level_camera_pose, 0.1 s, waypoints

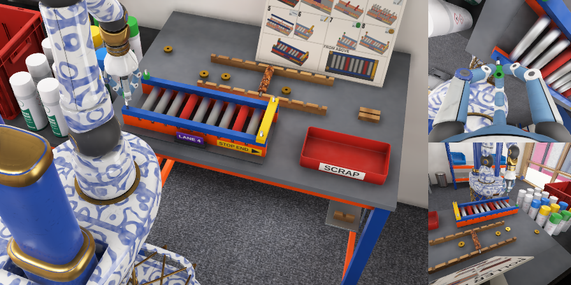R -253 946 1021, -1 100 0, 97 1 -23, 14, tips 0 -15 146, 12 7 146, -14 8 146. Base. Camera 1077, -1 75 66, 100 1 0
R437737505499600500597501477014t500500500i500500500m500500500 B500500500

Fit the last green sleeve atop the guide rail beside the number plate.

R436739506499600500597501477000t500509496i489494494m511494494
